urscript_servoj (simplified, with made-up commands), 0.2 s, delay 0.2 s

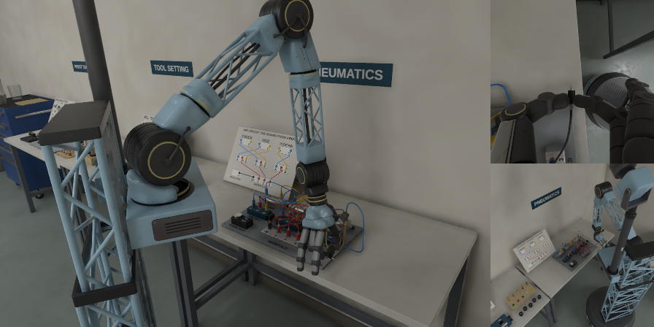R joints -17 50 -7 128 -81 12 -112, 541 10 71, 7 -29 -96, -91 -42 6, 5, tips 0 -17 158, 30 102 173, 0 12 160, -30 101 173. Torso joints 662. Camera 58 -880 795, 23 90 -37, 96 -27 -6
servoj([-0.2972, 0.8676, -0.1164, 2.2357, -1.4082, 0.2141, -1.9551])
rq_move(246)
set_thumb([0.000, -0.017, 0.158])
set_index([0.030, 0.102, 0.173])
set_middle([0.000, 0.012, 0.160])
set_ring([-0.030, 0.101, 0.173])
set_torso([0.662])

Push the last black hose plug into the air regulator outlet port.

servoj([-0.2795, 0.8583, -0.0970, 2.2358, -1.3741, 0.2305, -1.9959])
rq_move(255)
set_thumb([0.000, -0.008, 0.153])
set_index([0.030, 0.097, 0.176])
set_middle([0.000, -0.002, 0.152])
set_ring([-0.030, 0.095, 0.176])
set_torso([0.661])
